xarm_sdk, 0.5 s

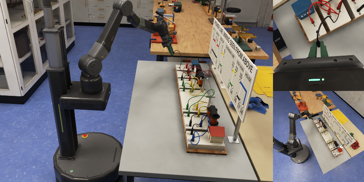R 612 369 153, 44 -12 -89, -37 -93 -6, 10. Base. Camera 453 -1514 854, -5 87 -49, 100 7 2
arm.set_servo_cartesian([612.1, 368.7, 153.4, -176.3, -26.9, -23.7])
arm.set_gripper_position(81)
base.move(0.0, 0.0, 0.0)

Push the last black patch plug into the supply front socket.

arm.set_servo_cartesian([663.9, 354.6, 136.8, -178.4, -47.8, -5.8])
arm.set_gripper_position(2)
base.move(0.0, -0.2, 0.0)
